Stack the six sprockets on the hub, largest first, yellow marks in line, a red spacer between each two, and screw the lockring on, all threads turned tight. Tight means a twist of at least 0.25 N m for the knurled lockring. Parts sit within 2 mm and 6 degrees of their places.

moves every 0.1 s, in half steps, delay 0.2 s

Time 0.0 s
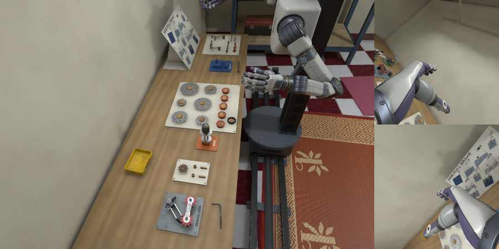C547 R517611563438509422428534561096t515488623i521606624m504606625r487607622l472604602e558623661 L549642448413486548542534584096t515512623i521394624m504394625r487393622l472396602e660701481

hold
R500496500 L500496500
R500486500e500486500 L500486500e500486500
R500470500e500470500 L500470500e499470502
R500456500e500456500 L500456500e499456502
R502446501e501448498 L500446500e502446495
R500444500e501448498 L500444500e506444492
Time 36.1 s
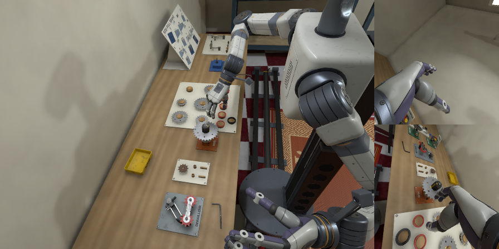C547 R518693445499600500427499432065t515508625i524588625m506588625r490540566l479539559e562635541 L515610293414486549542534584096t515512623i521394624m504394625r487393622l472396602e627669325

R509560515498492499500t500502500i500495500m500495500r500500501l500500501
R503558508497492501500t500503500i500495500m500495500e512514499
R501552503497494501500i500499500m500499500e503512497
R500538500499496502500t500509499i500496500m500496500r500500499l501500499e502510496
R500520500500498500500t500502500i500498500m500498500r500500499l501500500e500508496
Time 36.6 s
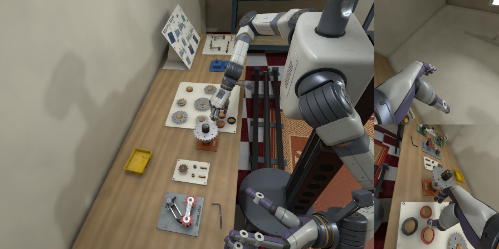C547 R520707449498600498432498427054t515513625i524582625m506582625r490540566l478539560e567638543 L515610293414486549542534584096t515512623i521394624m504394625r487393622l472396602e627669325

Rt500508499i500494499m500494499r500500498l501500498
Rt499496500i501500500m501500500r500500501l500500501
Ri500501500m500501500
Rl500500501
Rt500498500
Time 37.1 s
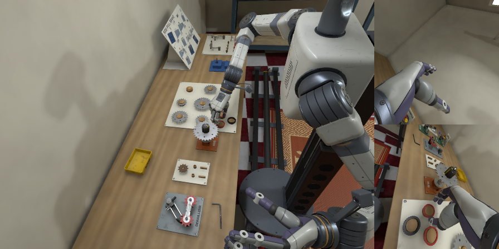C547 R520709449498600498433498426048t515516624i524579625m507579625r490540566l479539560e567639542 L515610293414486549542534584096t515512623i521394624m504394625r487393622l472396602e627669325

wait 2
R502516496
R502530495
R504536495
R500530500
R500522500
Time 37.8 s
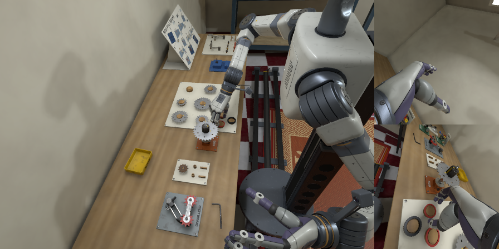C547 R521713448498600498433497426050t515514624i524579625m506580625r490540566l479539560e567642541 L515610293414486549542534584096t515512623i521394624m504394625r487393622l472396602e627669325

R500510500
hold
hold
R500500500t500505500i500495500m500495500
hold
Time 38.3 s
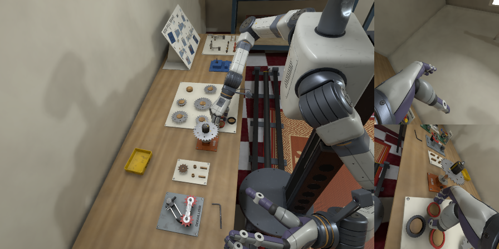C547 R521716448498600498433497426050t515514624i524579625m506580625r490540566l479539560e568644540 L515610293414486549542534584096t515512623i521394624m504394625r487393622l472396602e627669325

Rt500505500i500495500m500495500
Rt500504500i500495500m500496500
Rt500504500i500495500m500496500
Rt501500500i501500500m501500500
Rt500503500i500499500m500499500r500500498l500500499
Rr500500497l500500498
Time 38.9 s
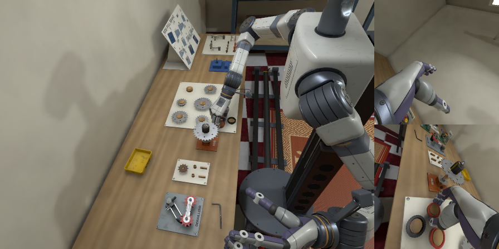C547 R521716448498600498433497426039t515519624i524573626m506573625r490540566l479539560e568644540 L515610293414486549542534584096t515512623i521394624m504394625r487393622l472396602e627669325

Rt500505499i499498499l500500497
Ri499497499m500497499r500501498
Rr500501498
Ri500497500
hold
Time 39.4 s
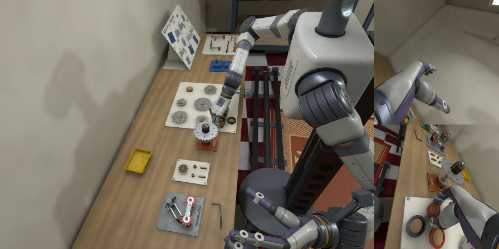C547 R521716448498600498433498426039t515519624i524573625m506573625r490541563l478539557e568644540 L515610293414486549542534584096t515512623i521394624m504394625r487393622l472396602e627669325

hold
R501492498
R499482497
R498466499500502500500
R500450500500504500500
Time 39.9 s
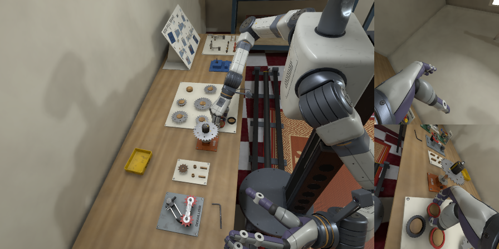C547 R521716448498600498433498426039t515519624i524573625m506573625r490541562l478539556e568643541 L515610293414486549542534584096t515512623i521394624m504394625r487393622l472396602e627669325

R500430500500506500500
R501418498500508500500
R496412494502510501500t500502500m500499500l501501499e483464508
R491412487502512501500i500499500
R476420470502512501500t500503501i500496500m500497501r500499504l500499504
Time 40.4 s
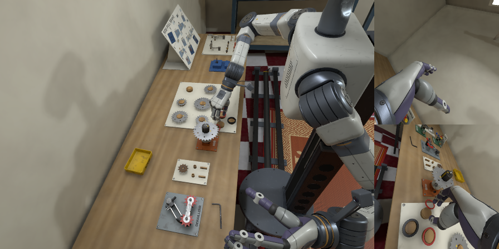C547 R521700448498600498429497430033t515523624i524570625m506571625r490541562l478539556e566637543 L515610293414486549542534584096t515512623i521394624m504394625r487393622l472396602e627669325

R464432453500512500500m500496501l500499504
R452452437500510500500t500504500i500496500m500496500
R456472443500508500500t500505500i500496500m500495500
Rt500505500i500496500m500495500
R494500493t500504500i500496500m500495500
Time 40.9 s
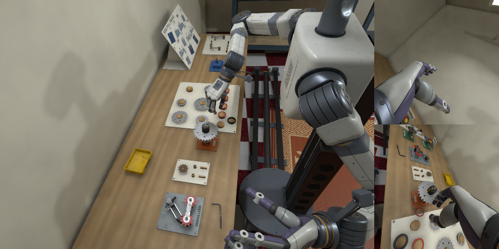C547 R513683438497600499423497437024t515527624i524566625m506566625r490540566l479539560e551635534 L515610293414486549542534584096t515512623i521394624m504394625r487393622l472396602e627669325

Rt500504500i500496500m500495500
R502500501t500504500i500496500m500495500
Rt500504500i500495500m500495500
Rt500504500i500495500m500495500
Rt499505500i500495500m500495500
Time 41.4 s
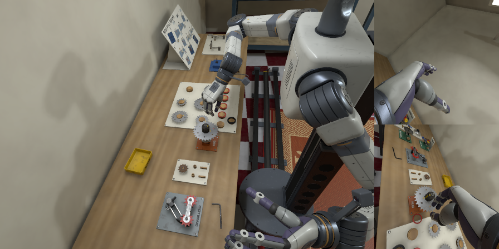C547 R511683436497600499422497438010t516534624i524559625m506558625r490540566l479539560e549635533 L515609293414486549542534584096t515512623i521394624m504394625r487393622l472396602e627669325

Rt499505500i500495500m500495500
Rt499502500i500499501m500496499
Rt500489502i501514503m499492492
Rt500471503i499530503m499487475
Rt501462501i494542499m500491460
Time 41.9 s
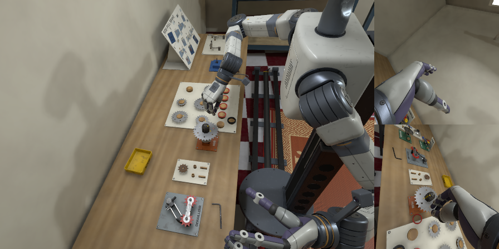C547 R511683435497600499422497438000t515539625i524553626m506551625r490540566l479539560e549635533 L515610293414486549542534584096t515512623i521394624m504394625r487393622l472396602e627669325

Rt501464497i491531497m501499464
Rt500475495i493522495m501504480
hold
Rm500502497
Rm500502497
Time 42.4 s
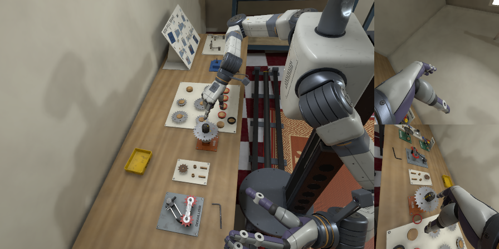C547 R511683435497600499422497438066t515491624i516602625m506542578r490540566l479539560e549635533 L515610293414486549542534584096t515512623i521394624m504394625r487393622l472396602e627669325

hold
R499500502500502500500t500502501i499500500
R501502507496512498500
R502506514491524496500t501504501
R504508520486534496500t500503501i500498501
R503508523485536495500t500504501i500496501
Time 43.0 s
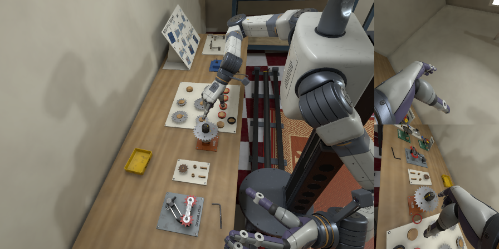C547 R511683436497600499420497440070t515489623i515604624m506544575r490540566l479539560e550636533 L515610293414486549542534584096t515512623i521394624m504394625r487393622l472396602e627669325

R504508521485536495500t500505501m500500499r500500499l500500499
R502510521486536496500t500504500i500497500r500500501l501500500
R503510519486538496500t500502500i500496501r500501500
R504510521486538496500t500502500i500495501m500500498r500500498l500500499
R504510521486536496500t499500500i500499500m500500501r499500500l499500500e524516504
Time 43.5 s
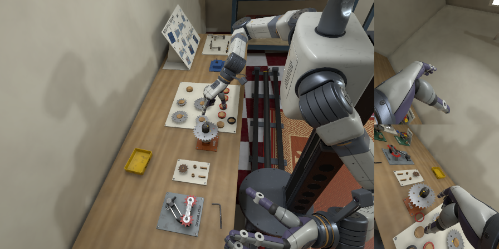C547 R512685441499599485405495470060t515496625i515598625m506544574r490540566l479539559e559643536 L515610293414486549542534584096t515512623i521394624m504394625r487393622l472396602e627669325

R503512519486536496500t500502500i500498500m500500499r500500499l500500499e520514505
R502512516486536496500t500503499i500498499m500500501r500500501l501500501
R502512514485536493500t500503500l501500501
R503514512487534494500t500504500i500497500r500500501
R502520510488532497500
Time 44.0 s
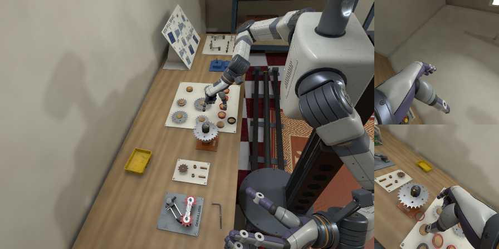C547 R512688445496596474400497503054t515499624i515593626m506544573r490540565l479539559e565647537 L515610293414486549542534584096t515512623i521394624m504394625r487393622l472396602e627669325

R501536503492520499500t500504500i500497500m500500498r500500498l500500498
R498554495t500504500i500496500m500500501r500500501l500500499
R498566486t500504500m500500501r500500501l500500501
R496568479t500504500i500496500r500500501l500500501e500532476
R495568476t500504500i500496500e496530474
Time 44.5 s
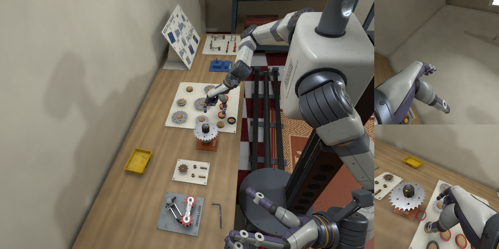C547 R513695446493594468402500521047t515504625i515589626m506544573r490540565l479539559e569653535 L515610293414486549542534584096t515512623i521394624m504394625r487393622l472396602e627669325

R495568478t500504500i500496500e497530472
R496560480t500503500i500496500
R498546484t500503500i500496500
R498526490i500498500
R499510497t500503500i500497500m500500498r500500498l500500498
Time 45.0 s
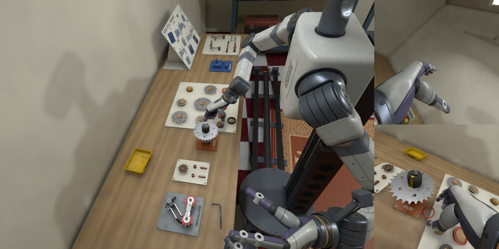C547 R511712441494595468402500521039t515510625i515583626m506544574r490540566l478539560e569661530 L515610293414486549542534584096t515512623i521394624m504394625r487393622l472396602e627669325

Rt500501500i500498500m500500499r500500499l501500500
Rt500502500i500496500m500500499r500500499l501500499
Rt500501500i500501500m500500501r500500501l500500501
Rt501500500l500500501
Rt500499500
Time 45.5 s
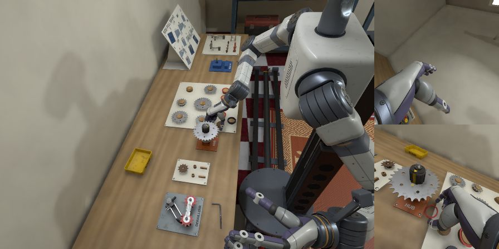C547 R511715440493594468402500521033t515513625i515580626m506544574r490540566l479539559e569663528 L515610293414486549542534584096t515512623i521394624m504394625r487393622l472396602e627669325

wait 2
R498512495501502503500
R496524489
R499530488501502503500
R499524493
R499514497
R500508500
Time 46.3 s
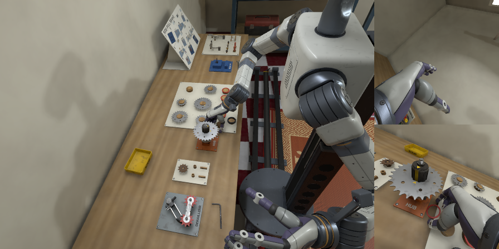C547 R511719438492595469402499522035t515512625i515580626m506544574r490540566l479539560e570666525 L515610293414486549542534584096t515512623i521394624m504394625r487393622l472396602e627669325

Rt501501500
R500508500
Rt500505500i500495500
hold
Ri500495500
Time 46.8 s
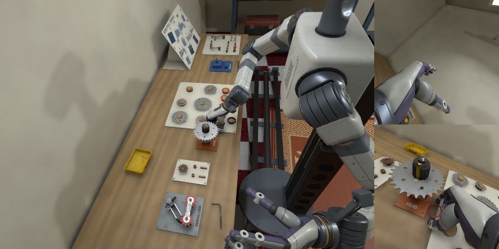C547 R511720438492594468402499522035t515512624i515580626m506544574r490540566l479539560e570666525 L515610293414486549542534584096t515512623i521394624m504394625r487393622l472396602e627669325

Rt500505500i500494500
Ri500494500
Rt500501500i500494500
Ri500494500
Ri500494500
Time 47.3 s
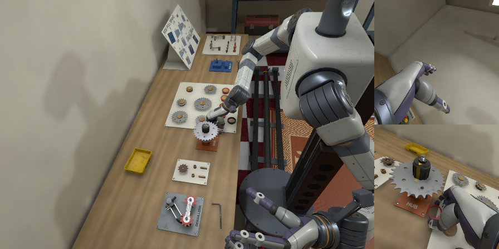C547 R511720438492594468402499522029t515513624i515570626m506544574r490540566l479539560e569666525 L516610293414486549542534584096t515512623i521394624m504394625r487393622l472396602e627669325

Rt500505500i500496499r500500499l500500499
Rt500506500m500500497r500500497l500500498
Rt500508500i500496499l501500497
Rm500500497r500500497
Rt501508500m500500497r500501498l500501498
hold
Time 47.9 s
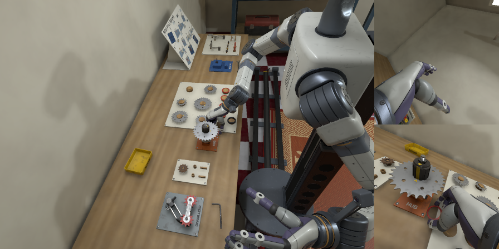C547 R511720438492594468402499522028t515513624i515568626m506544572r490540564l479539558e569666525 L516610293414486549542534584096t515512623i521394624m504394625r487393622l472396602e627669325

hold
R499504502t500504500i500498500
R500502500t500499500i500499500m500500501r500499500
R500500500t500497500i500502500
R501498498t500495500i500504500
R502498496502502501500t500493499i500514499m500500502r500500501l500500501
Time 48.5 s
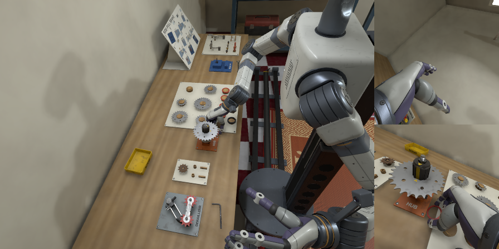C547 R511720438492595468402499522029t515512625i515569626m506544569r490540562l478540556e569666525 L515610293414486549542534584096t515512623i521394624m504394625r487393622l472396602e627669325

R504498495503506499500t500496500i500511500m500500502r500500502l501499502
R506502496502506496500t500502500m500500503l501499503e493504490
R505504498502506496500t500506500i500501500m500500503r500500502l500500502e494502493
R503506499r500500502l500500502e496502494
R503506499500502500500
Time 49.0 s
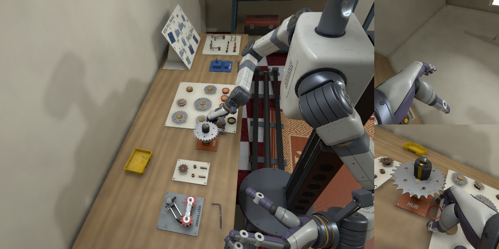C547 R512720437492595470403500525039t515508624i515581626m506544573r490540564l479539558e569667524 L515610293414486549542534584096t515512623i521394624m504394625r487393622l472396602e627669325

Ri500499500
R500506500t501504500i501495499m500500498r500500499l500500499
Rm500500497r500500498l500500498
Rt500505500i500496500m500500497r500500497l501500497
Rt501506500i500497500m500500497
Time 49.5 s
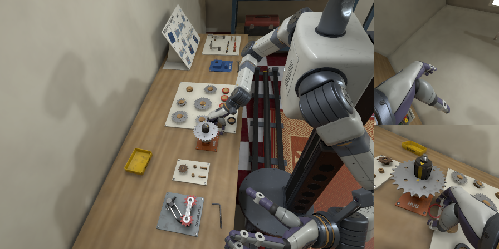C547 R512720437492595470404500526034t515512624i515578625m506544573r490540565l479539559e569667523 L515610293414486549542534584096t515512623i521394624m504394625r487393622l472396602e627669325

Rm500500497r500501498l500501498
Rt500506500i500497500
Rt500506500r499501498l500501499
Rt500506500i500498500
Rt500506500i500498500
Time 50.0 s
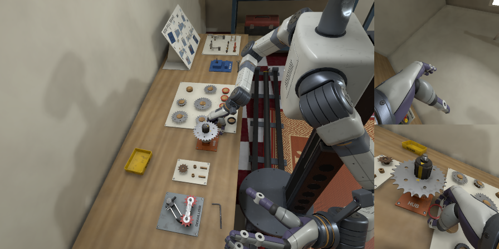C547 R512720437492595470404500526030t515514624i516574625m506544568r490541561l479540556e569667523 L516610293414486549542534584096t515512623i521394624m504394625r487393622l472396602e627669325

Rt500506500i500498500
Rt500506500i500498500
Rt500506500i500498500
Rt500507499i500497499
hold
Ri500497500
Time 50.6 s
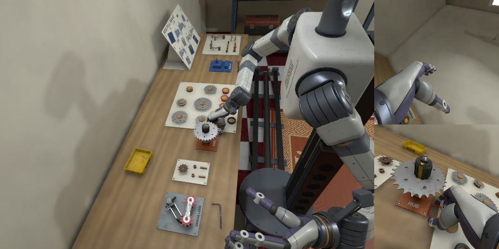C547 R512720437492595470404501526025t516517625i515572625m506544568r490541560l479540555e569667523 L516610293414486549542534584096t515512623i521394624m504394625r487393622l472396602e627669325

Rt499503500i500499500
R499502502t500499500i501500500
R501496503t500497500i500503500
R502486505502498501500t500495500i500504500
R504478506503494499500t500498500i500502500
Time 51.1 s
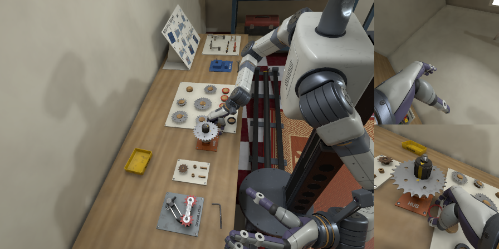C547 R512720437492595470404500526026t516517624i516572625m506544568r490541560l479540555e569667523 L515610293414486549542534584096t515512623i521394624m504394625r487393622l472396602e627669325

R507476510503492499500t500494500i500509500m500500503r500500502l500500502
R505484509503494499500t499495500m500500504r500499503l500499503
R502492505i499507500m500500504r500499504
Rm500500503r500500502l501499502
Ri500501500r500500502
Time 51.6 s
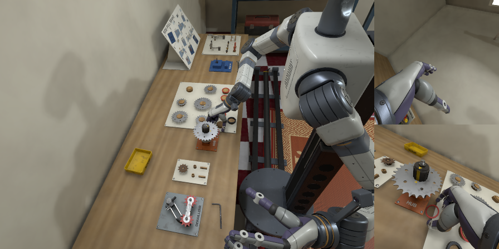C547 R513715439494596472402500522039t515509624i515583625m506544572r490540564l478539558e568664526 L515610293414486549542534584096t515512623i521394624m504394625r487393622l472396602e627669325

hold
Rl500500501
Rt500498501i500504501
Rt500492501i500511501
R500500500t500485500i500516500
Rt500483498i500516498
Rt500488498
hold
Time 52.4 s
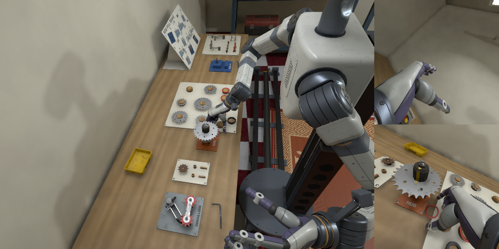C547 R513715439494596472402500522060t515496625i515599626m506544574r490540566l478539560e568664526 L515610293414486549542534584096t515512623i521394624m504394625r487393622l472396602e627669325

hold
hold
hold
R500502500
R499514497
R498524495t500510501i500495501
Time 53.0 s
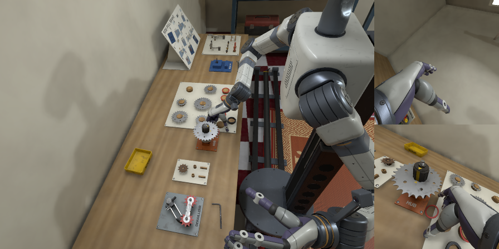C547 R513715439494596472402500522071t515488623i515604624m506544574r490540566l478539560e569664526 L515610293414486549542534584096t515512623i521394624m504394625r487393622l472396602e627669325

R498520495t500516500i500488501
Rt500516496i500489500
Rt500513491i500493498
Rt500511486i500491488
Rt500507492i500491490
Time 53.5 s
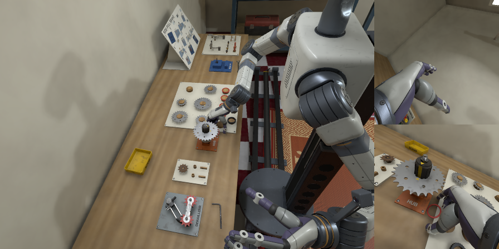C547 R513719438494596472402500522046t515506621i515590626m506544574r490540566l478539560e569666525 L515610293414486549542534584096t515512623i521394624m504394625r487393622l472396602e627669325

Rt500501501i501495495m500500498r500500499l501500498
Rt500500497i500498492m500500501r500500501l501500500
Rt500500497i500500495m500500501r500500501
Rl500500501
R500500500500498500500t500500498i500500498
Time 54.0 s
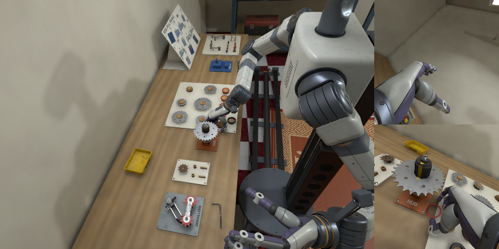C547 R513719438494596472402500522033t516514611i516579612m506544574r490540566l479539559e569666525 L515610293414486549542534584096t515512623i521394624m504394625r487393622l472396602e627669325

hold
hold
hold
R500512496
R497522492e495506491
R498524490e495506491
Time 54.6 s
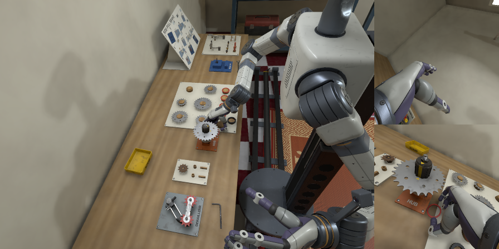C547 R513719438494596472402500521032t516514608i515580609m506544574r490540566l479539560e569666525 L515610293414486549542534584096t515512623i521394624m504394625r487393622l472396602e627669325

R498516495
R500512496
R501510498
R500506500
hold
